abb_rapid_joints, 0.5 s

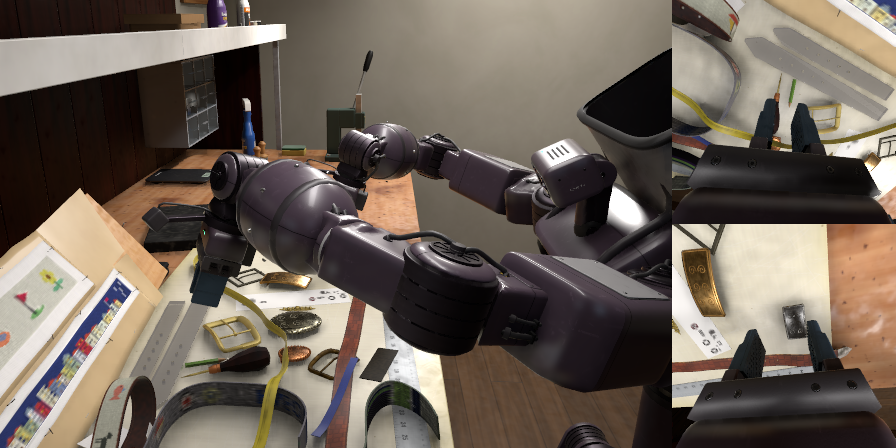R joints 114 82 -55 116 -93 91 64, 705 -228 111, 32 3 -95, -2 -100 -4, 53. L joints 136 66 -80 82 -94 90 67, 851 215 161, 34 12 -93, 35 -94 1, 23. Torso joints 82. Camera 598 988 532, 8 -94 -32, -100 -8 -1
T_ROB_R: MoveAbsJ [113.5,81.8,-55.3,116.4,-92.9,91.3,63.7], vmax, fine, tool0;
T_ROB_R: g_MoveTo 53.5;
T_ROB_L: MoveAbsJ [136.3,66.0,-80.5,82.2,-94.0,89.9,66.6], vmax, fine, tool0;
T_ROB_L: g_MoveTo 22.8;
Set_torso [81.8];

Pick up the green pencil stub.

T_ROB_R: MoveAbsJ [117.4,78.5,-53.5,113.9,-88.7,90.2,67.0], vmax, fine, tool0;
T_ROB_L: MoveAbsJ [130.2,60.8,-82.0,75.9,-98.0,82.9,66.1], vmax, fine, tool0;
